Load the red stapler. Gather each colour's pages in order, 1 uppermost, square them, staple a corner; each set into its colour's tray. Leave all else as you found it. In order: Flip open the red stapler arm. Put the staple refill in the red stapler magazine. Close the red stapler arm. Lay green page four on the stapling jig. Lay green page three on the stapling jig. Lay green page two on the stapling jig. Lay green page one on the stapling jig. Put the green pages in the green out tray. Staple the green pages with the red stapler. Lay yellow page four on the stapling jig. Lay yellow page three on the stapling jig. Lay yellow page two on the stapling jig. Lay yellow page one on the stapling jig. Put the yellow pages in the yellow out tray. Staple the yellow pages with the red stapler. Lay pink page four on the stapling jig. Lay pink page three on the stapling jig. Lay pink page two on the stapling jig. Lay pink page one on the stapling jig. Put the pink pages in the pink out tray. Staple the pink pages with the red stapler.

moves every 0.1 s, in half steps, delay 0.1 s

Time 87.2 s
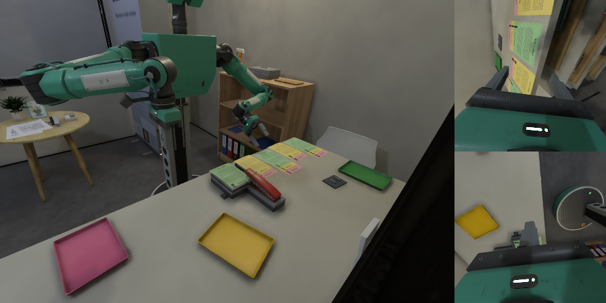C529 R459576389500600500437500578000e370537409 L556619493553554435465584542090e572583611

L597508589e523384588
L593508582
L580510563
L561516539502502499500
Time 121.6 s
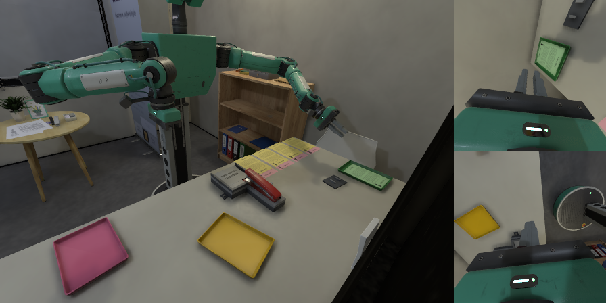C529 R459577388500600500437500578000e370537409 L635591455557542430473591533014e595538582

L479504516501500502540
L455510535503500501540
L427518558504500502540e498504545
L407524574504500502540e496502558
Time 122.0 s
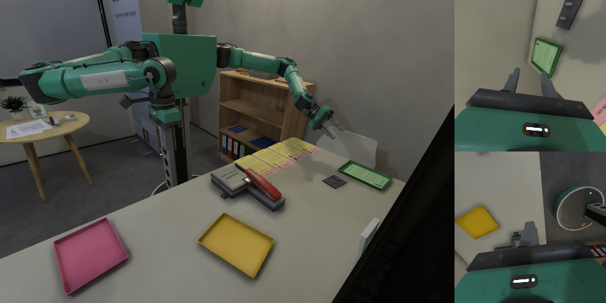C529 R459577388500600500437500578000e370537409 L629593460557544431472590534055e595538585

L396530583505500504526
L394532584505500504500
L396532583505502504500
L394530584505502504500e488506548
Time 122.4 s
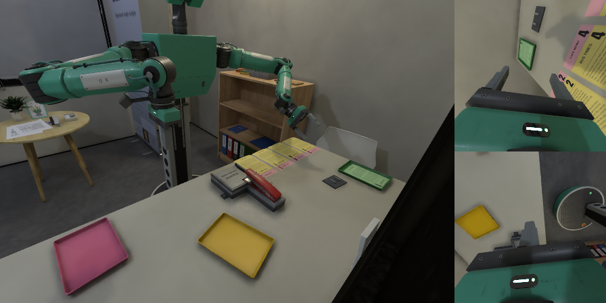C529 R459576388500600500437500578000e370537409 L606599478556548432470588537090e593540599

L393530582505500504500
L391532583505500504500
L395532581505500504500
L407532574505500504500
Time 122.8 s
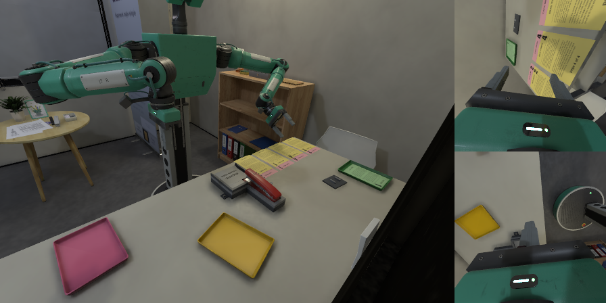C529 R459577388500600500437500578000e370537409 L583606497554552434467586540090e590542610

L431532549504500502500e497516502
L460534523503500501500
L486534499
L499534487
